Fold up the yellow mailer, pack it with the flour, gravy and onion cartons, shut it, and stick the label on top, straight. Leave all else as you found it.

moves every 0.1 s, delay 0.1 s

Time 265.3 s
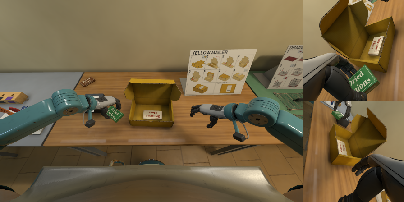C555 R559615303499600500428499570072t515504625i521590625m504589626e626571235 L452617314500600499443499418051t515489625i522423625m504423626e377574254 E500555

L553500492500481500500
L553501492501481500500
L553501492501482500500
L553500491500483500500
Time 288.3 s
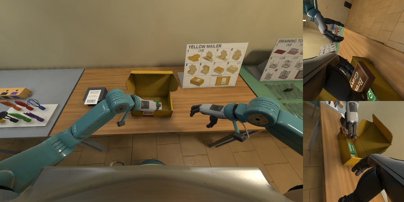C555 R559615303499600500428499570072t515504625i521590625m504589626e626571235 L499618322500587549400500501053t516489625i521422625m504421625e418599268 E500555

hold
L499500500
L500500503
L500503518
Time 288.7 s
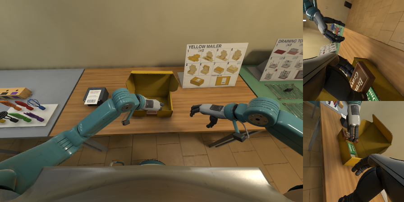C555 R559615303499600500428499570072t515504625i521590625m504589626e627571235 L500618323500587550400500501053t516489625i521422625m504421625e418599268 E500555

L500506534
L501509541e511493516
L501513539
L501524527t499486499
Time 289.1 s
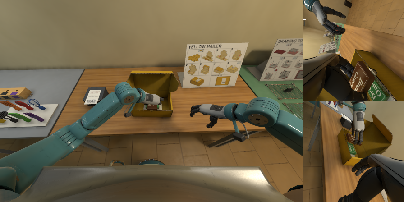C555 R559615303499600500428499570072t515504625i521590625m504589626e626571235 L500620335500587550400500501053t516489625i521422625m504421625e421597273 E500555

L499532515
L500529505
L500519501
L500509499
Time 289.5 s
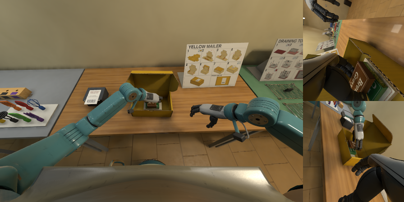C555 R559615303499600500428499570072t515504625i521590625m504589626e627571235 L500631343500587549400500501053t515489625i521422625m504421625e424597274 E500555

hold
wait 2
L500500500t500493500i500505500m500502500
Lt501500500i500501500m500501500
Lt500501500i500499500m500499500
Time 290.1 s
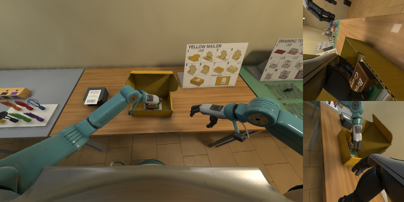C555 R559615303499600500428499570072t515504625i521590625m504589626e626571235 L500634342500587550400500501054t515491625i521422626m504421625e424597273 E500555

Lt500501500i500498500m500498500
Lt500501500i500497500m500497500
Lt500502500i500497500m500497500
Lt500507500i500490500m500491500
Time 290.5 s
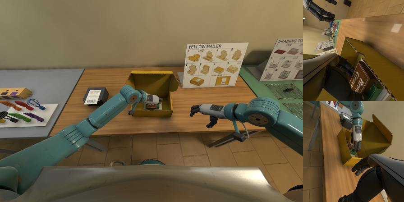C555 R559615303499600500428499570072t515504625i521590625m504589626e626571235 L500634342500587550400500501058t515492625i521419626m504419625e424597273 E500555

Lt500506500
Lt500503500
hold
L500490499t500499500m500499500
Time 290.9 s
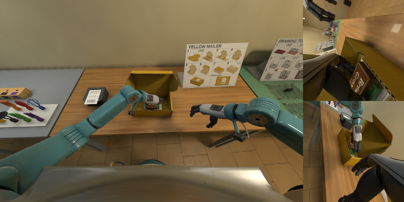C555 R559615303499600500428499570072t515504625i521590625m504589626e626571235 L500634342500587550400500501072t515498625i521410626m504411625e424597273 E500555

L500471497
L500463487
L500470469
L499481454
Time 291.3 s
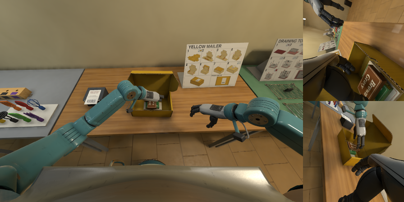C555 R559615303499600500428499570072t515504625i521590625m504589626e626571235 L500622338500587550400500501072t515497625i521410626m504410625e422596275 E500555

L499488447
L500493457
L500497478
hold
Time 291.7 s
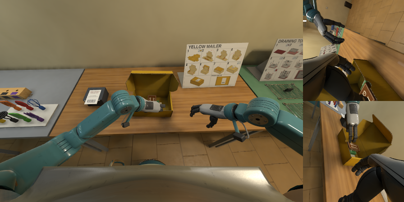C555 R559615303499600500428499570072t515504625i521590625m504589626e626571235 L500617320500587550400500501072t515497625i521410626m504410625e417600267 E500555

hold
hold
R499497504498503506500t500505500i500495500m500494500 L489497500495496495500t500496500i500504500m500506500e493502492
R497494509495507513500t500511500i500489500m500489500 L479494501490492490500t500490500i500510500m500511500
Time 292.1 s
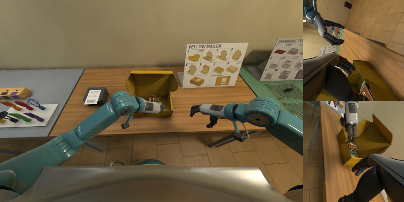C555 R558614303498600500429499570071t515504625i521590625m504589626e626571235 L499617319501587549400501500072t515497625i521410626m504410625e417600266 E500555

R496494511494508515500t500511500i500488500m500488500 L474493501488491487500t500490500i500511500m500512500
R496494511494508515500t500510500i500490500m500495500 L473494501488491487500t500490500i500511500m500505500
R497494510494509515500t500503500i500495500m500496500 L473494501488491487500t500497500i500505500m500505500
R497494510495509515500t500502500 L474493502488491487500t500498500i500503500
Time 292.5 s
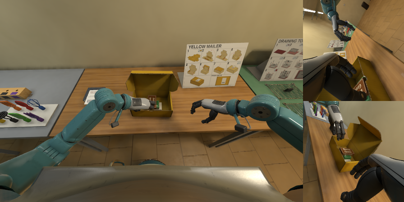C555 R556611307474596492440490580046t515516625i521576626m504578626e625573234 L487614319514594532403520483047t515485625i521423626m504422625e407599259 E500555

R497495510495508515500i500498500 L474494501488491488500t500497500
R496495510494508516500t500507499i500494499m500497499 L473495501487491488500t500499500i500502500m500501500
R496495511494508516500t500501500i500499500m500499500 L473494501487491487500t500493499i500506499m500502500
R496495511494508515500t500501500i500502500 L474494501488490487500t500498499i500502499m500501500
